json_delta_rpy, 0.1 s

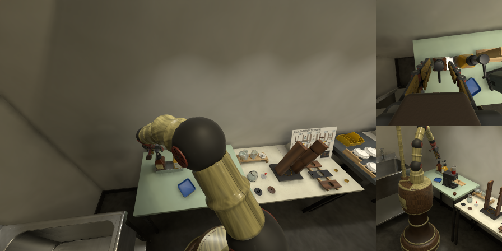R 610 344 1034, 38 -2 -92, -5 -100 0, 50. Base. Camera 59 188 1745, 74 -7 -67, -9 -100 0

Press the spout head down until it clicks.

{"arm": {"position": {"x": 0.1, "y": 0.5, "z": 0.2}, "rotation": {"roll": 0.4, "pitch": 1.8, "yaw": 0.0}}}
